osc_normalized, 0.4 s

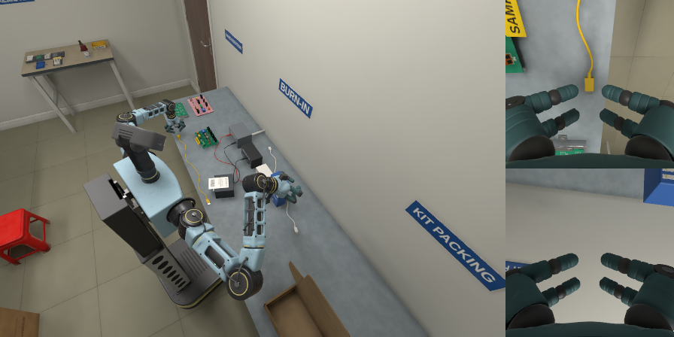R 465 -386 393, 77 -28 -58, 24 96 -14, 25, tips 19 -20 109, 19 20 109, -19 20 109, -19 -20 109. L 413 607 53, 1 -1 -100, -97 26 -1, 26, tips 19 21 109, 19 -21 109, -19 -21 109, -19 21 109. Base. Camera -15 -636 1146, 43 45 -78, 74 -67 2

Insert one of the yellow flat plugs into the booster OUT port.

[-0.004, -0.002, 0.001, 0.000, 0.000, 0.000, 0.55, 0.000, 0.000, 0.000, 0.000, 0.000, 0.000, 0.000, 0.000, 0.000, 0.000, 0.000, 0.000, -0.005, -0.006, -0.007, 0.000, 0.009, -0.001, 0.53, 0.000, 0.000, 0.000, 0.000, 0.000, 0.000, 0.000, 0.000, 0.000, 0.000, 0.000, 0.000, 0.000, 0.000, 0.000]
